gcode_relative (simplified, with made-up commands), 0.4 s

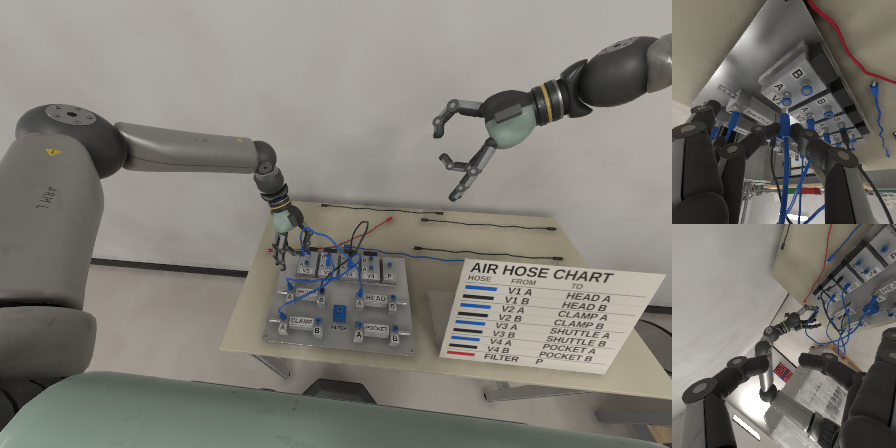R 558 -153 1313, 20 76 -62, -68 -35 -65, 30, tips 0 -25 129, 23 103 129, 0 23 131, -23 102 129. L 511 153 975, -33 -33 -88, 71 -70 0, 7, tips 0 15 145, 23 -77 145, 0 -10 146, -23 -77 145. Base. Head 6 49. Camera 133 7 1553, 65 7 -76, 10 -99 0

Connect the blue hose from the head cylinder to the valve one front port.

T2 G91 G1 X-1.1 Y-1.2 Z-4.6 A-0.4 B-0.4 C0.0 S0.0
